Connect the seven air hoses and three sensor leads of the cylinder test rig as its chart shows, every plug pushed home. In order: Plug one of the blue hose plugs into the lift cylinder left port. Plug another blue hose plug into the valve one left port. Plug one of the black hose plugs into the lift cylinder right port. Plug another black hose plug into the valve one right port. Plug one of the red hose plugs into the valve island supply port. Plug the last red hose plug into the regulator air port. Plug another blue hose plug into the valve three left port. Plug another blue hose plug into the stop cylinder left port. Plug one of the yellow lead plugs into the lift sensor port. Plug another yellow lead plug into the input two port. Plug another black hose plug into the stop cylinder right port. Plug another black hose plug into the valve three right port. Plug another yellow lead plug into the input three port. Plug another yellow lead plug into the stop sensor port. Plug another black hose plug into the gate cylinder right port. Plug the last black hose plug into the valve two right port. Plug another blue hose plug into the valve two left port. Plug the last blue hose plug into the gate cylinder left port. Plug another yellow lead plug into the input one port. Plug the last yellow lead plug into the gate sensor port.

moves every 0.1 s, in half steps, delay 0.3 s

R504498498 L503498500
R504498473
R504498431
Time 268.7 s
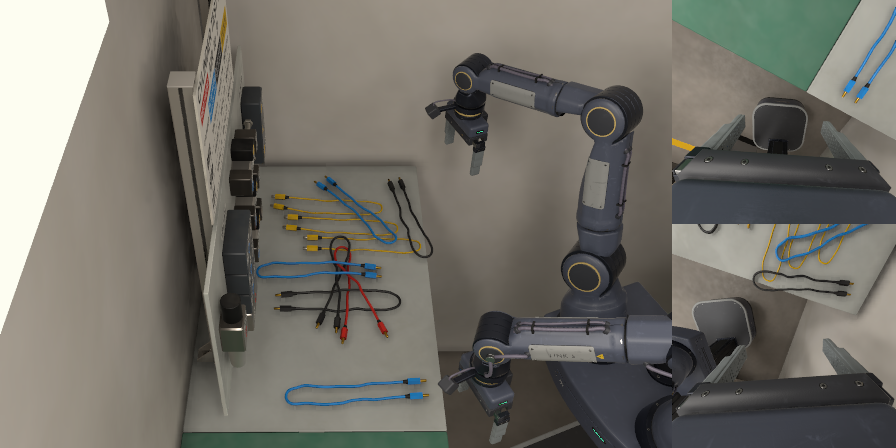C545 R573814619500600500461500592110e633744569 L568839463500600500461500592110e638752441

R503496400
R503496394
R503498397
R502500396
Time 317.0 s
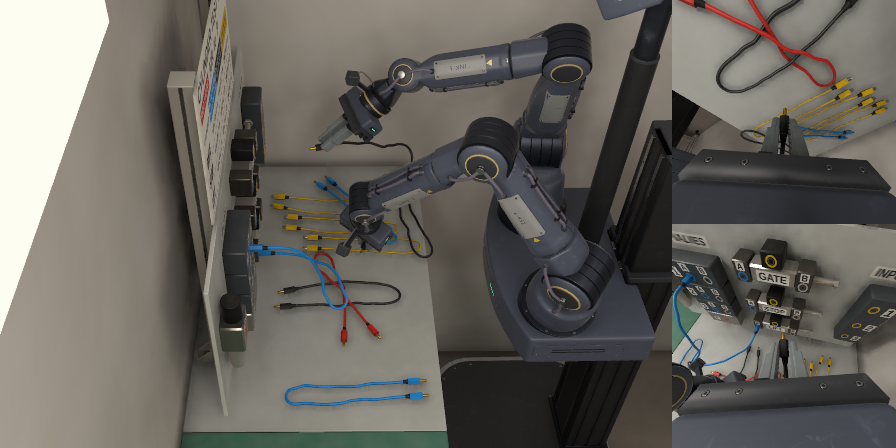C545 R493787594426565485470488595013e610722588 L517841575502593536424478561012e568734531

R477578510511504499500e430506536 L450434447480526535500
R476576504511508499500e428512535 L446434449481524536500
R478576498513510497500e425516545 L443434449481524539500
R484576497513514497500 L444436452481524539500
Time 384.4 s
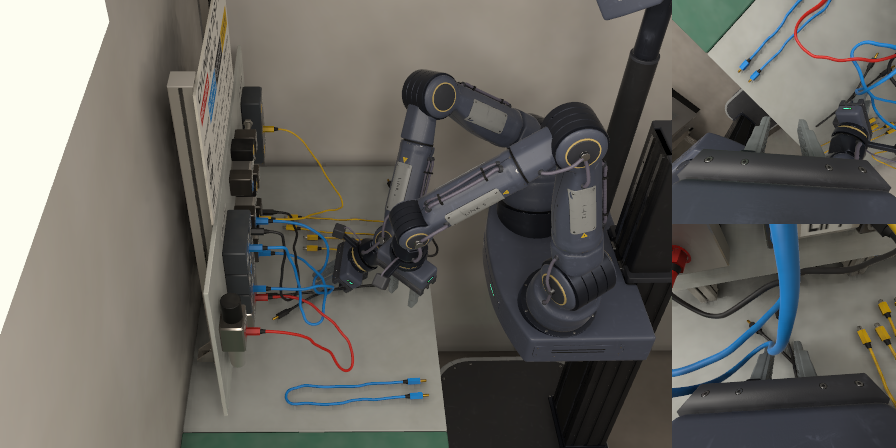C545 R486856558427568508511499599027e549753598 L535819517501599514425492566039e600718520

R475496503499500502500 L511502493503498497500
R490498502
hold
hold
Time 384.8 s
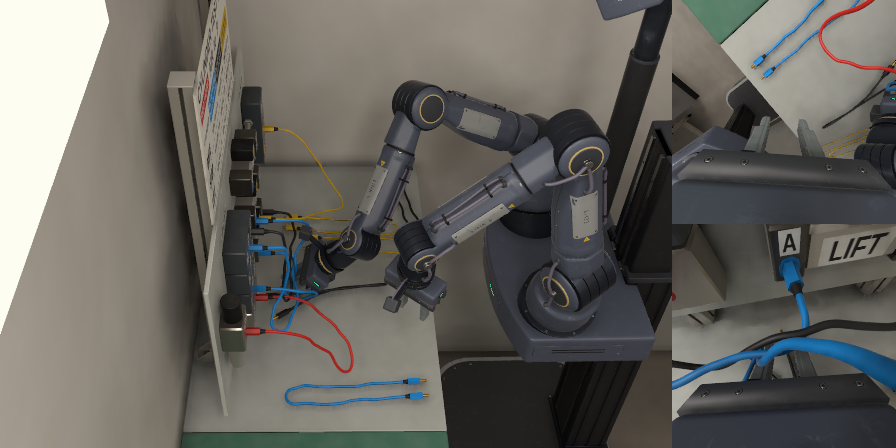C545 R470856558427568508511499599027e544760598 L540821511505598519421493560039e599718516

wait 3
R502498504 L503498503
L502498504
hold
hold
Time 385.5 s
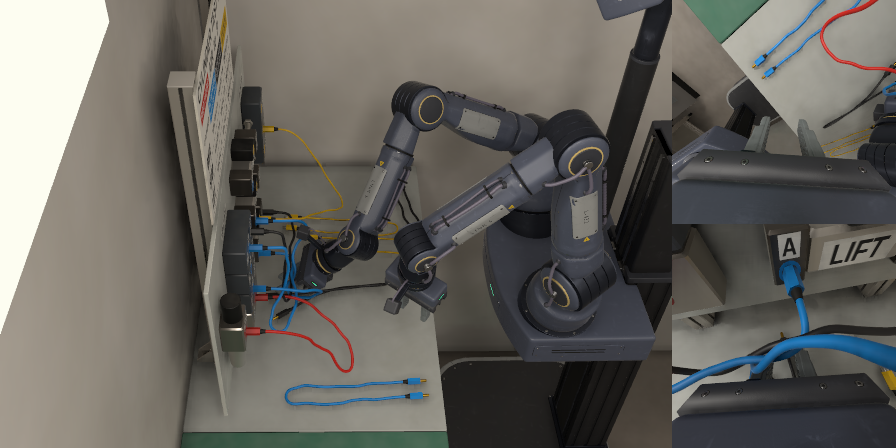C545 R469857558427568508511500599027e544761598 L540821511506598519421493560039e599718516

hold
R496506502
R489518504499498502500
R482532506
R479542507500498500500 L503500503
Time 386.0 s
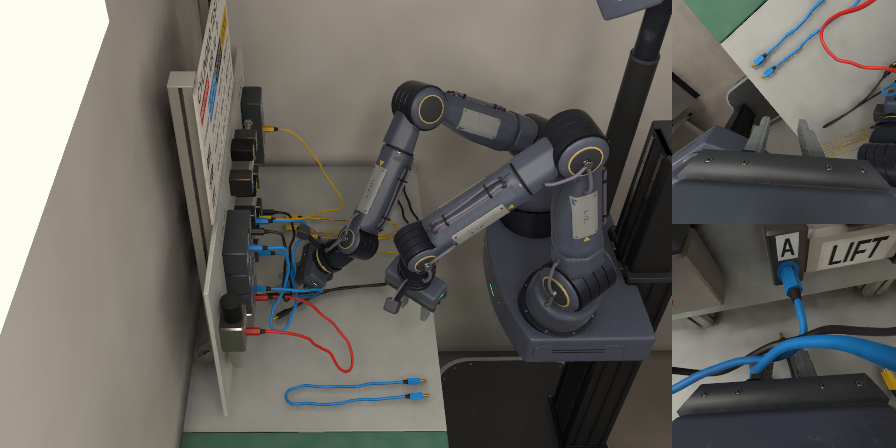C545 R469857558427568508511500599027e544761598 L540821511506598519421493560039e599718516

R482536503
R487528503
R494514501
hold
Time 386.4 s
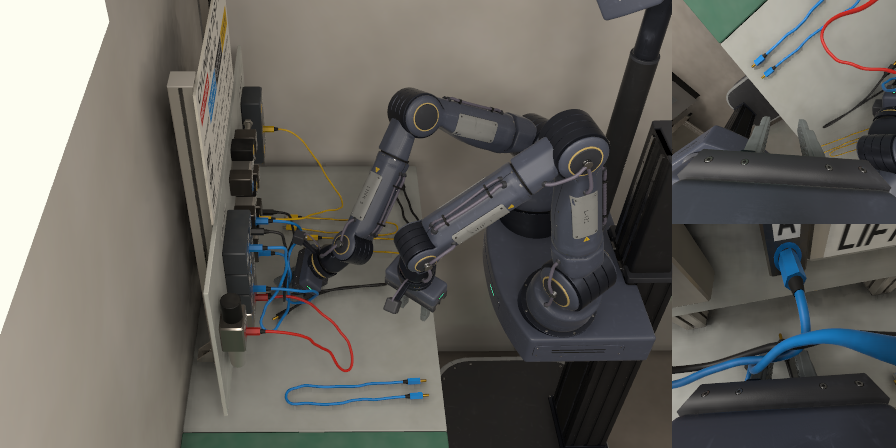C545 R466862559426567507510500600027e542766597 L540821511506598519421493560039e599718516

hold
R502500501498500499473
hold
R502498501
hold
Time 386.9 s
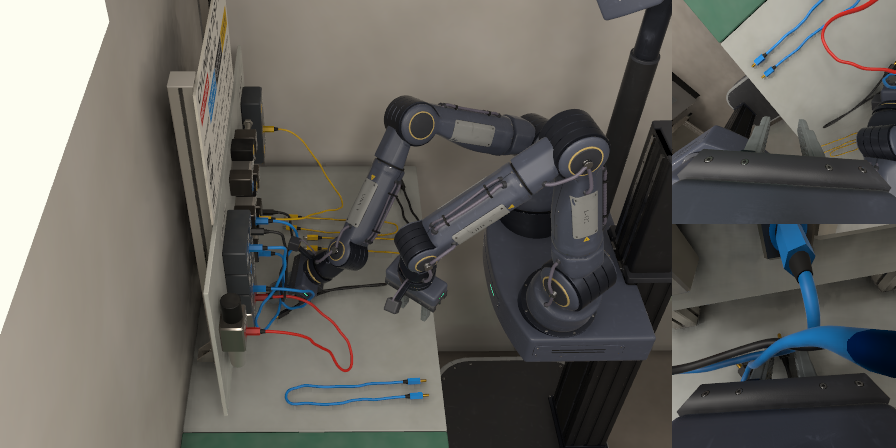C545 R464866559426567507509500600027e540769597 L540821511506598519421493560039e599718516

hold
hold
hold
hold
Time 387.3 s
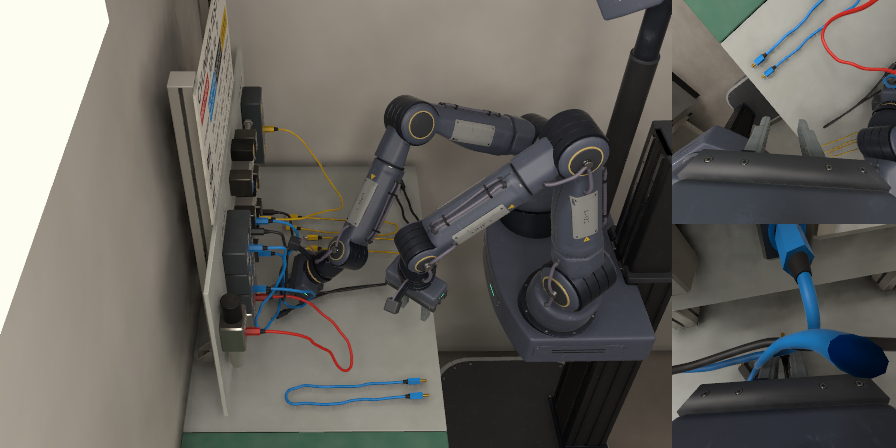C545 R464866559426567507509500600013e540769597 L540821511506598519421493560039e599718516

R502486501 L500500503500498500500
R506472502 L501500506501498498500
R524460502 L501502508501496498500
R550458502 L501504511503496497500
R584466501 L500506516505494497500
R610480501503500500500 L498508519505494497500
R624488499 L497510523505492497500
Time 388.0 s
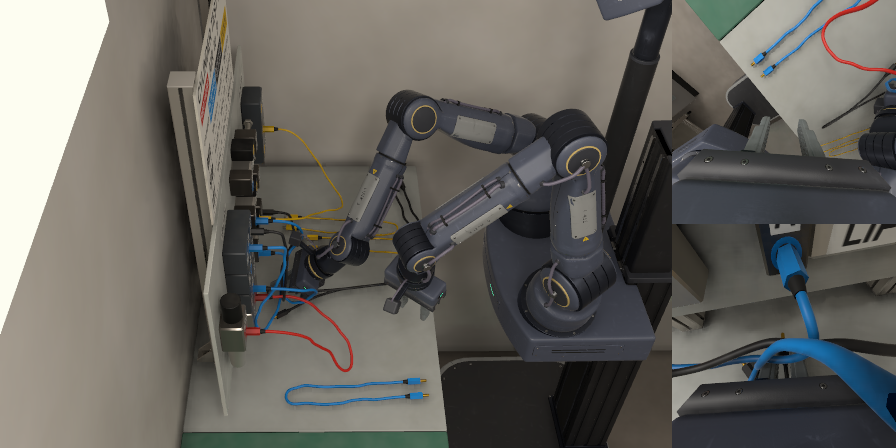C545 R466862559426567507509500600013e542765598 L540822512506598520420493559039e598719517

R628492500503502500500 L497512526507492495500
R628492500503502500500 L496514530509490495500
R627490499504502498500 L495516532511488493500
R611478502504504498500 L492516535511488493500
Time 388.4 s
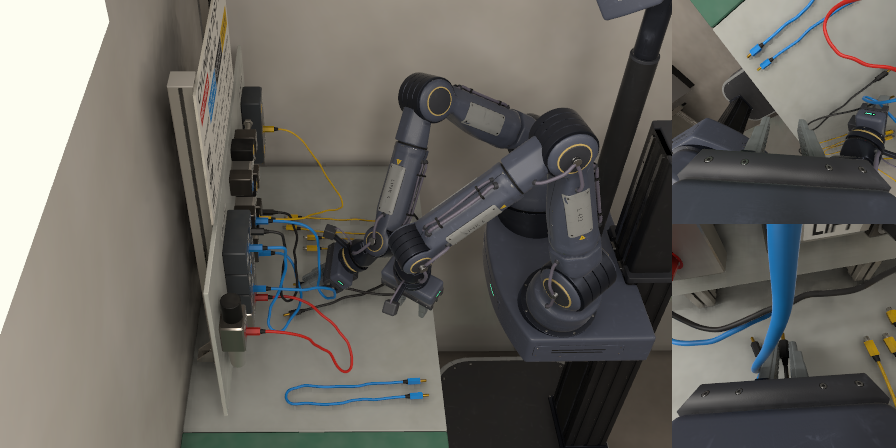C545 R486857559426567507509500600013e548754598 L539824516508597523417494555039e595720518

R592460507504504498500 L493518538512488494500
R553430517505502497500 L494518536512486494500
R518402525507502495500 L495518535511486496500
R495384532 L494518536511486496500
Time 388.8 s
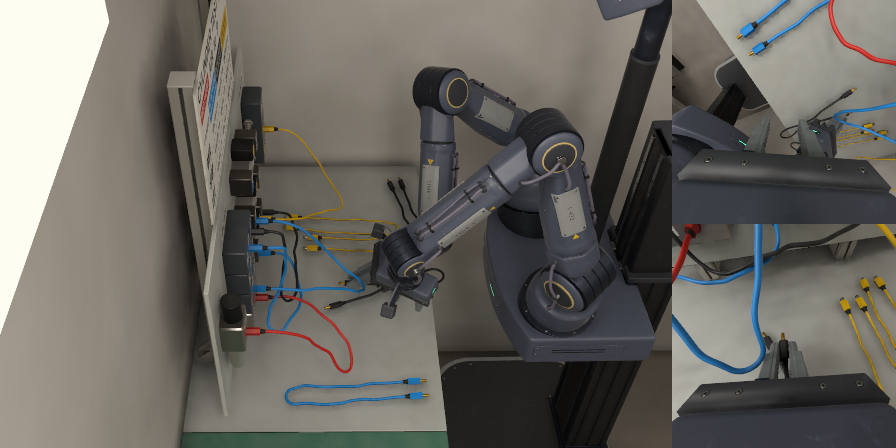C545 R511854558427568509510498599013e555747594 L537827522511594531412494548039e589721521

R486380537503504500500 L494516536513488497500
R483380537 L494516536514488496500
R485384534502502504500 L495516535513488497500e474512510
R484382536501504506500 L494518536513488497500e476514511
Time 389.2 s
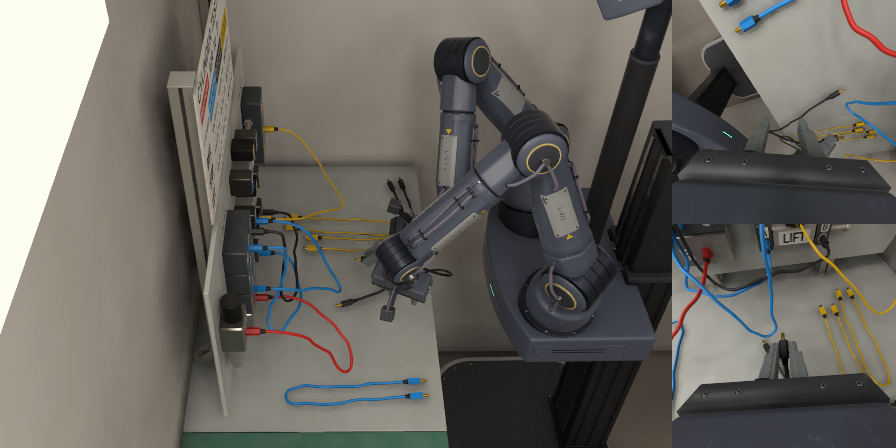C545 R517836563429569512511494599013e565734604 L536832530511591540408494539039e584724522

R481384539499504507500 L496518537513488497500
R478386544499504504500 L495518535513488497500
R475388550 L495516535511488499500
R473390553500502503500 L495518535511488499500
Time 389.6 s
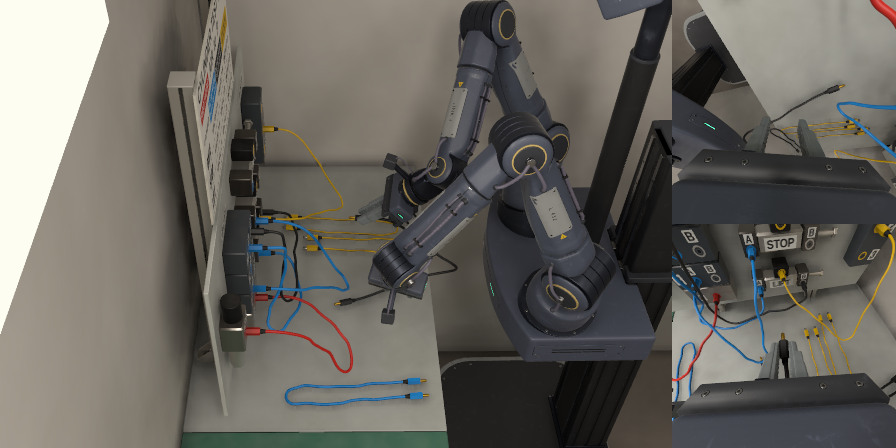C545 R513811570427567514513494599013e579725620 L534835537510587549405494530039e579726524

R473392553500502503500 L494518536511488499500
R477398548499502502500 L494518536511488499500
R483408537496500502500 L494516536511490499500
R492422522 L496516533510490500500
